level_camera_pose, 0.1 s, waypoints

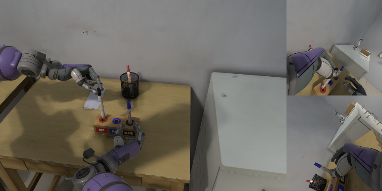R -50 587 553, -2 0 100, 100 5 2, 25, tips 15 27 124, 24 67 126, 6 66 125, -10 40 67. L -155 489 632, 68 51 -53, -63 2 -78, 0, tips 15 -37 125, 16 -58 126, 6 -44 65, -10 -42 58. Base. Camera 1428, 0 63 77, 100 0 0
R488647388498500600600505502025t500500500i500500500m500500500r500500500 L461622408568551447437502422000t500500500i500500500m500500500r500500500 B500500500

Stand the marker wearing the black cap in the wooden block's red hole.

R488647388498500600600505502024r500499500 L461622408567552447437502422000t501492498i501508497r500501501 B500499500
